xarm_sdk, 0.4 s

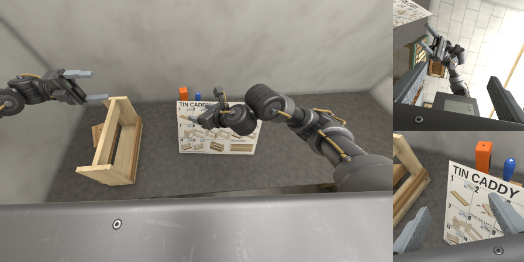R 490 -26 308, 63 53 -57, 65 -76 -1, 80. L 501 312 439, 5 -100 0, 0 0 100, 84. Base. Camera 119 -2 765, 53 -2 -85, -3 -100 0
right.set_servo_cartesian([490.2, -25.8, 307.8, -179.4, -55.4, 39.7])
right.set_gripper_position(621)
left.set_servo_cartesian([500.9, 312.3, 439.2, 90.0, 0.0, 2.7])
left.set_gripper_position(647)
base.move(0.0, 0.0, 0.0)

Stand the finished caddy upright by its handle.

finish()
